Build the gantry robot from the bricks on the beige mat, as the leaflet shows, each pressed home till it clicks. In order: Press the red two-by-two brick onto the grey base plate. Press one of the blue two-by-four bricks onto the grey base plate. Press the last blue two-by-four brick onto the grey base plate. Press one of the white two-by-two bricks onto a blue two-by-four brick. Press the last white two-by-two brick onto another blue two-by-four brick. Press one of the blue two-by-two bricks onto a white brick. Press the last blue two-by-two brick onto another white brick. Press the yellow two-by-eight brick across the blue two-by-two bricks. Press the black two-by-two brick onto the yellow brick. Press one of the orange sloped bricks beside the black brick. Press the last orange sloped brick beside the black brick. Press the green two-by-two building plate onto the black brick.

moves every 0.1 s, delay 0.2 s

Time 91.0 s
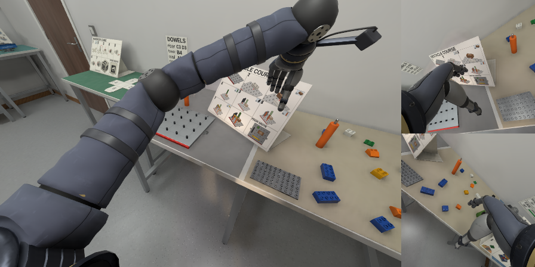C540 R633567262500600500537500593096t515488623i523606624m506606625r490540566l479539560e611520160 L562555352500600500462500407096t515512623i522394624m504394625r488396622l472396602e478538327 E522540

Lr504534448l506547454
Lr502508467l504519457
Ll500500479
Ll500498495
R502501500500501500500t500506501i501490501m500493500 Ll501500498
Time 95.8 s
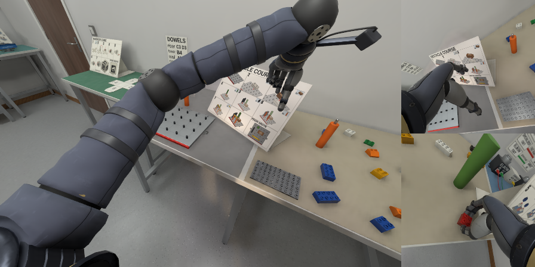C540 R682618256500600500581500559026t516527624i523568625m506567625r490540563l479539557e629538176 L562555352500600500462500407096t515512623i523394624m506394625r490460567l479461560e478538327 E522540

Rr500500497l500500498
hold
R499496500r500501497l500500498
R498489501
R490483507
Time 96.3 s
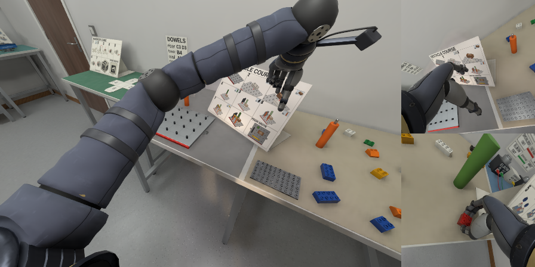C540 R682618256500600500581500559025t516527624i524567625m506567625r491540559l479539554e629538176 L562555352500600500462500407096t515512623i523394624m506394625r490460567l479461560e478538327 E522540

R475480516500498500500r499501499l500501499
R460482525500496500500
R451489531500495500500e503503504
R446496535500495500500r500501499l500501499
R445500535500494500500
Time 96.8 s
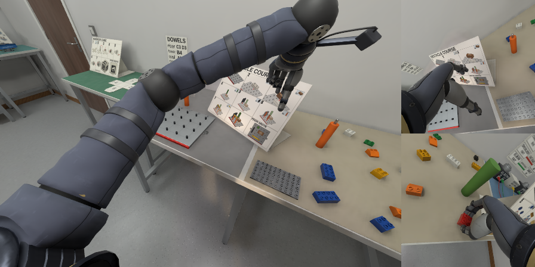C540 R670609264500600500579500562025t516527624i524567625m506567625r490542557l479540552e628535175 L562555352500600500462500407096t515512623i523394624m506394625r490460567l479461560e478538327 E522540

R445501536500494500500
R446501535500494501500
R446500535500495501500
R446500535500495500500e503583547
R445500535500494500500
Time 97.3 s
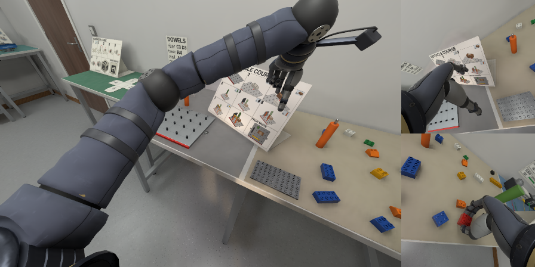C540 R641609283500600500572500569025t516527624i524567625m506567625r490542556l478541551e634556183 L562555352500600500462500407096t515512623i523394624m506394625r490460567l479461560e478538327 E522540

R445500536499494500500
R444500536499494500500
R444500535500494500500
R445500535500494500500
R445500535500494500500
